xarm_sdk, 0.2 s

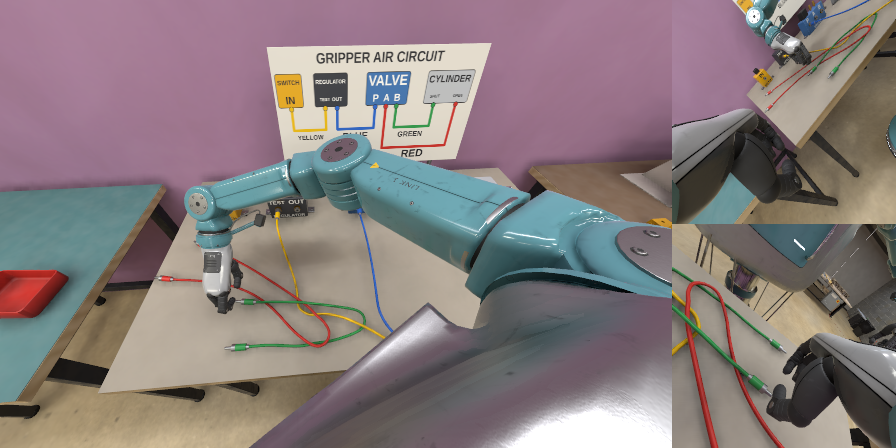R 429 23 910, 0 0 -100, -80 60 0, 10, tips 17 29 106, 18 65 108, 6 44 74. L 330 371 979, -1 0 -100, -73 68 0, 9, tips 18 -30 106, 18 -65 107, 7 -43 74. Base. Head -35 49. Camera 116 -44 1408, 54 -37 -75, -57 -82 0
right.set_servo_cartesian([429.5, 22.7, 909.5, -179.9, -0.2, -126.6])
right.set_gripper_position(90)
right.move_thumb(17.3, 29.1, 106.3)
right.move_index(17.9, 64.9, 108.1)
right.move_middle(6.1, 43.7, 74.5)
left.set_servo_cartesian([329.6, 371.3, 979.0, 179.8, -0.3, -133.0])
left.set_gripper_position(82)
left.move_thumb(18.1, -29.6, 105.8)
left.move_index(17.7, -64.7, 107.3)
left.move_middle(6.6, -43.0, 73.6)
base.move(0.0, 0.0, 0.0)
head.move(-34.7, 48.8)

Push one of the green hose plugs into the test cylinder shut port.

right.set_servo_cartesian([425.2, 18.3, 894.5, -179.9, -0.2, -127.1])
right.set_gripper_position(89)
right.move_thumb(17.4, 29.0, 106.3)
right.move_index(17.7, 65.3, 107.4)
right.move_middle(6.0, 43.9, 74.0)
left.set_servo_cartesian([329.4, 371.5, 979.0, 179.8, -0.2, -133.0])
left.set_gripper_position(85)
left.move_thumb(18.2, -29.1, 105.8)
left.move_middle(6.6, -43.2, 73.4)
